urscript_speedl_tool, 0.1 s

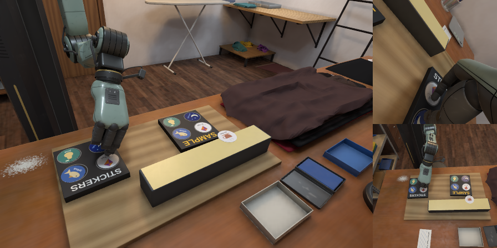R -191 398 452, -35 93 -8, 42 9 -90, 11, tips 19 35 149, 21 77 150, 8 53 90, -13 49 80. Base. Camera 457, 3 58 82, 100 -6 0

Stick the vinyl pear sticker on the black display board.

speedl(in_tool([0.000, 0.000, 0.027, 0.00, 0.00, 0.00]), a=5)
rq_move(230)
set_thumb([0.000, 0.000, 0.000])
set_index([0.000, 0.000, 0.000])
set_middle([0.000, 0.000, 0.000])
set_ring([0.000, 0.000, 0.000])
set_base([0.000, 0.000, 0.00])
